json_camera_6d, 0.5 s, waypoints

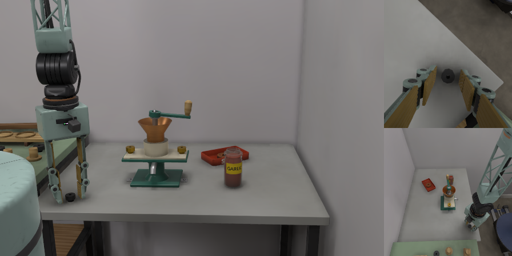R -336 173 1181, 1 96 27, -86 15 -49, 48. Base. Camera 512, -1 -96 -27
{"arm": {"position": [-0.336, 0.173, 1.181], "rotation": [0.511, 0.228, -0.829, -0.860, 0.151, -0.488], "gripper": 0.048}, "base": [0.000, 0.000, 0.000]}

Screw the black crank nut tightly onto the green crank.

{"arm": {"position": [-0.336, 0.174, 1.181], "rotation": [0.511, 0.228, -0.829, -0.860, 0.152, -0.488], "gripper": 0.000}, "base": [0.000, 0.000, 0.000]}
